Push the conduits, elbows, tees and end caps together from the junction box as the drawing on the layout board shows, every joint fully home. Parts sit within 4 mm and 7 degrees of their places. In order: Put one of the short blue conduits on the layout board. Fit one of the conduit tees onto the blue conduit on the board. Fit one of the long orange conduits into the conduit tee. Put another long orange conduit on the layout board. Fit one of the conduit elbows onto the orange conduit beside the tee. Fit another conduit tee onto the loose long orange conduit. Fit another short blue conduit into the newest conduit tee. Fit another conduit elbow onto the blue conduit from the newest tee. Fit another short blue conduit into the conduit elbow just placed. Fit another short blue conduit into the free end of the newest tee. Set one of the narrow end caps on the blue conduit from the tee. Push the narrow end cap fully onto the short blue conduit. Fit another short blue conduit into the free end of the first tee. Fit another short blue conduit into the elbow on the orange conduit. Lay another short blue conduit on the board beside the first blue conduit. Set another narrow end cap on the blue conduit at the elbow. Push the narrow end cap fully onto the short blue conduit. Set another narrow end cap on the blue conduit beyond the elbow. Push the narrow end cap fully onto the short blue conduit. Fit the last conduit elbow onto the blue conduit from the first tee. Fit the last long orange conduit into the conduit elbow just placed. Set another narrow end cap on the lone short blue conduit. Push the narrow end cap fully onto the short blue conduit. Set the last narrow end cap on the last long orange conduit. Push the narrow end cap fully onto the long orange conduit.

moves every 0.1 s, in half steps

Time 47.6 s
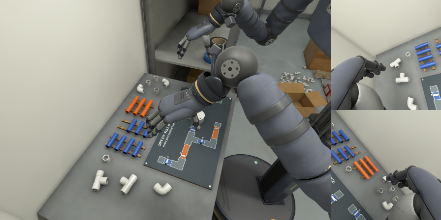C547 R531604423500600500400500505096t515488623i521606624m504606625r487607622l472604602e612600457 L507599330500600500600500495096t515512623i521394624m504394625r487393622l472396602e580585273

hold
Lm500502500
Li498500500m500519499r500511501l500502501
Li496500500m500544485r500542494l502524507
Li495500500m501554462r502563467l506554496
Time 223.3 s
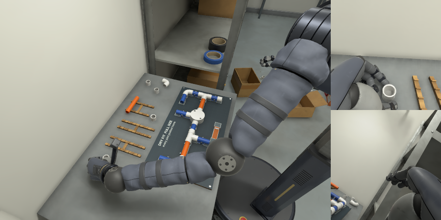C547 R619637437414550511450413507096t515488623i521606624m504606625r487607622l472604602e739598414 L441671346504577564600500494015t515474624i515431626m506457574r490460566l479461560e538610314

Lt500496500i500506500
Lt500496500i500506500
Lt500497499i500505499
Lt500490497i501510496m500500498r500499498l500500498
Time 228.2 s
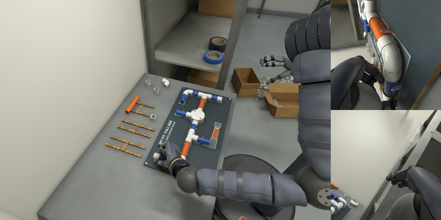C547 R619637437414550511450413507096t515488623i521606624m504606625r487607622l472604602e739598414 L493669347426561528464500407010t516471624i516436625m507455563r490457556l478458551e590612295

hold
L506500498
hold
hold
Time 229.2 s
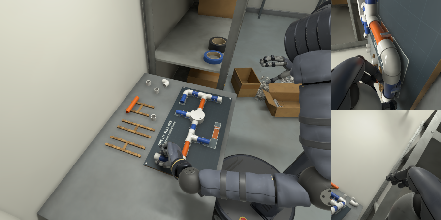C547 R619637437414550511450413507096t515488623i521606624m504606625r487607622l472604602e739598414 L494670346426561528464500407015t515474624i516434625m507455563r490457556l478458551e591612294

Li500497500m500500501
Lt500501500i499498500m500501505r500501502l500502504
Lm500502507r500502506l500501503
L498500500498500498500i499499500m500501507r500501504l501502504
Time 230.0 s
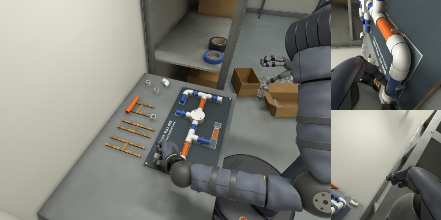C547 R619637437414550511450413507096t515488623i521606624m504606625r487607622l472604602e739598414 L492669347438575524464500407018t515476624i515430625m507457573r490460565l479461559e580606289

L467492510474500434500r500500501
L466492504472500430500
L466492496472500430500
L471492490472498432500
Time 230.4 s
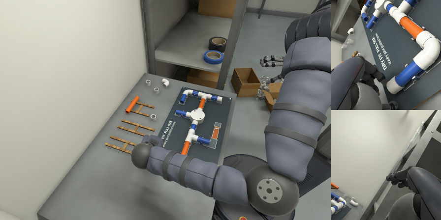C547 R619637437414550511450413507096t515488623i521606624m504606625r487607622l472604602e739598414 L487669347483598507463500407018t515476624i515430625m507457573r490460566l478461559e548595289

L475494486474498438500m500500501
L483496485479500451500
L493498488486500463500
L506500492491500477500
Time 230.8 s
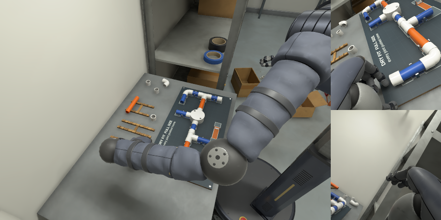C547 R619637437414550511450414507096t515488623i521606624m504606625r487607622l472604602e739598414 L484668344521597492463500407018t515476624i515430625m507457574r490460566l478461559e530592302

L514500493
L518500493
L518500493
L518504493
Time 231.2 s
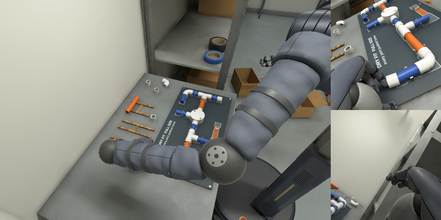C547 R619637437414550511450413507096t515488623i521606624m504606625r487607622l472604602e739598414 L487667343524597490464500407018t515476624i514430625m507457574r490460566l478461559e531592301

L523504491e511492483
L522502493
Li501500500
hold
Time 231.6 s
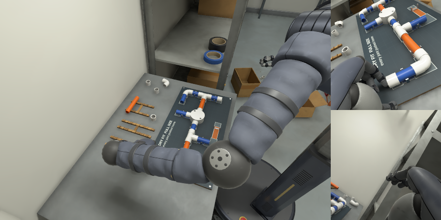C547 R619638437414550511450414507096t515488623i521606624m504606625r487607622l472604602e739598414 L489668342524597490464499407018t515476624i514430625m507457574r490460566l478461559e532591299

hold
L516504495
L523504491
L520502493i502500501
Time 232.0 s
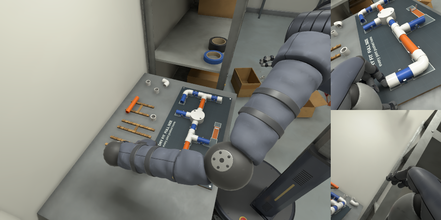C547 R618638437414550511450414507096t515488623i521606624m504606625r487607622l472604602e739598414 L490668341524597490464500407018t515476624i514430625m507457574r490460566l478461559e533591297

hold
hold
hold
L506502500i502499500
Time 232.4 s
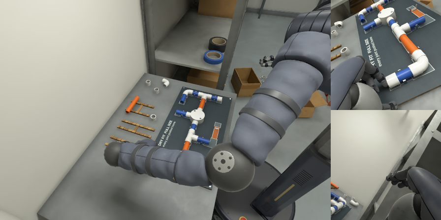C547 R618638437414550511450414507096t515488623i521606624m504606625r487607622l472604602e739598414 L490668341524597491464500407017t515476624i514431626m507457574r490460566l478461559e533590297

L498502502
L492502505i502499500
L486498507
L490484505
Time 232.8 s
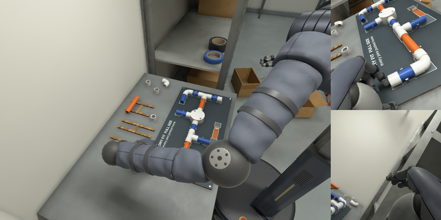C547 R619637436414550511450413507096t515488623i521606624m504606625r487607622l472604602e739598414 L489668342524596490464500407018t515476624i517430626m507457574r490460566l478461559e531591300

L494466508500498500500t500504500i499496500
L496446532500488498500
L494436562498476494500
L490450594497462490500i499500500e487494509
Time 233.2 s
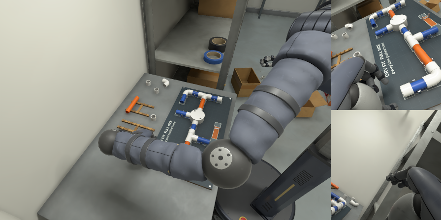C547 R619637436414550511450413507096t515488623i521606624m504606625r487607622l472604602e739598414 L487658349527596492472500404023t515480624i516426626m507457574r490460566l478461559e530588298

L487474617499454488500e484512525
L484492625501450488500
L484500625501448488500
L486500625501448488500
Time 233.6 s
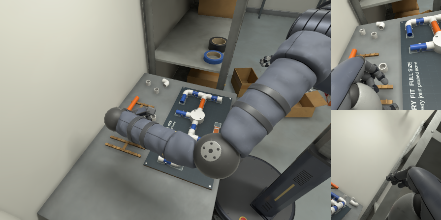C547 R619637437414550511450413507096t515488623i521606624m504606625r487607622l472604602e739598414 L484654375537593502507499400023t515480624i515427626m507457574r490460566l478461559e527592305

L486500625503448488500
L486502625505448488500
L488504625507448488500
L488502625507448488500
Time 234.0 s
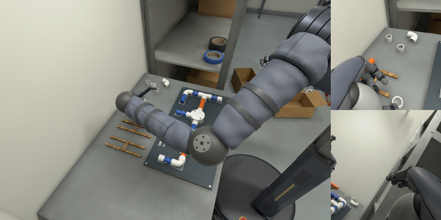C547 R619637437414550511450413507096t515488623i521606624m504606625r487607622l472604602e739598414 L482654402542589519543499410023t515480624i515427626m507457574r490460566l478461559e526600316

L488502625509448491500
L488502625508448493500
L490502626508448493500
L490502626510448493500
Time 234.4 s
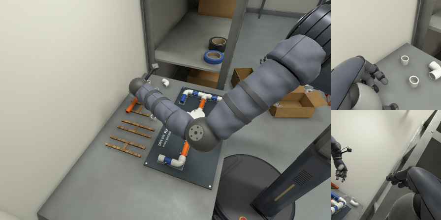C547 R619637436414550511450413507096t515488623i521606624m504606625r487607622l472604602e739598414 L479654429538584539573499432023t515480624i515427626m507457574r490460566l478461559e526607330

L490506626510448493500
L490512626512450495500
L491518618512452497500
L494528590508462499500
